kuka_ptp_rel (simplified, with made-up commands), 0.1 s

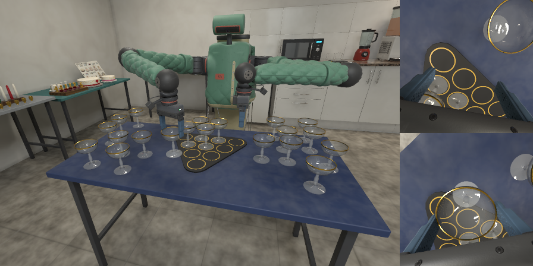R joints 103 29 -105 85 -79 82 -106, 888 -99 876, 1 0 -100, -35 -94 0, 91. L joints 91 47 -86 114 -88 94 -21, 707 172 881, 0 0 -100, 100 4 0, 102. Torso joints 499. Base. Camera 1589 241 1220, -87 -27 -42, -28 96 -3

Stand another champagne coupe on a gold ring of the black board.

R: PTP_REL {A1 0.19, A2 0.21, A3 0.07, A4 2.59, A5 -0.41, A6 -0.38, A7 0.47}
R: GRIP(86.0)
L: PTP_REL {A1 -0.57, A2 1.13, A3 0.25, A4 -1.45, A5 -0.30, A6 -0.04, A7 -6.60}
SET_torso({t1 1.8})
